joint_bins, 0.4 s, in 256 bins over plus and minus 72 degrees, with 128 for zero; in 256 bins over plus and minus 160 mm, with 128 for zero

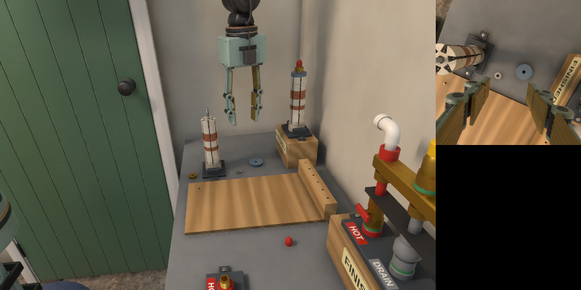R joints -17 50 93 0 38 -89, 830 250 200, -2 -1 -100, 96 29 -2, 64. Torso joints 220. Base. Camera 737 -580 534, 0 89 -46, 100 -5 -9

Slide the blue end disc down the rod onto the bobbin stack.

127 141 119 128 125 112 93 128 128 128 128
